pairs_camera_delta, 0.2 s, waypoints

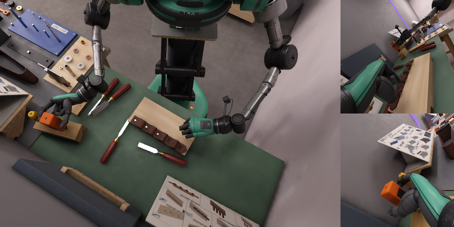R -438 31 745, -31 93 -21, -95 -30 8, 66, tips 15 6 124, 24 87 125, 6 87 125, -10 41 64, -22 39 59. L 56 61 836, -54 28 80, 84 17 51, 0, tips 21 -44 81, 18 -48 125, 6 -44 74, -10 -40 66, -22 -39 60. Base. Camera 1732, 4 -33 -94

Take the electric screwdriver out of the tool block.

R: position x=+0 y=-2 z=+1 thumb thumb_x=+0 thumb_y=+1 thumb_z=+0 index index_x=+0 index_y=+0 index_z=+0 middle middle_x=+0 middle_y=+0 middle_z=+0 ring ring_x=+0 ring_y=+0 ring_z=+1 little little_x=+0 little_y=+0 little_z=+0 | L: thumb thumb_x=+0 thumb_y=+0 thumb_z=+0 index index_x=-1 index_y=+0 index_z=+0 ring ring_x=+0 ring_y=+0 ring_z=+0 little little_x=+0 little_y=+0 little_z=+0 | base forward=+0 left=+0 turn_left=+0.0
